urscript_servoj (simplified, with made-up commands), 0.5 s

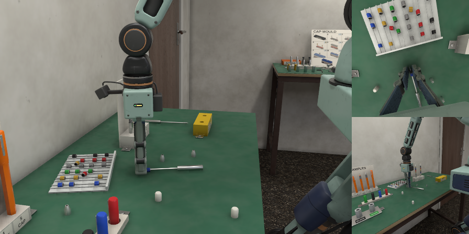R joints -5 45 3 106 -5 29 -4, 504 62 22, 0 0 -100, 27 -96 0, 14. Torso joints 345. Base. Camera 298 717 340, 18 -94 -29, -98 -18 0
servoj([-0.0861, 0.7823, 0.0577, 1.8533, -0.0914, 0.5065, -0.0711])
rq_move(229)
set_torso([0.345])
set_base([0.000, 0.000, 0.0000])

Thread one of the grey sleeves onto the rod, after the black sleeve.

servoj([-0.0729, 0.7792, 0.0678, 1.7690, -0.0919, 0.5938, -0.0938])
set_base([0.000, 0.000, -0.0002])
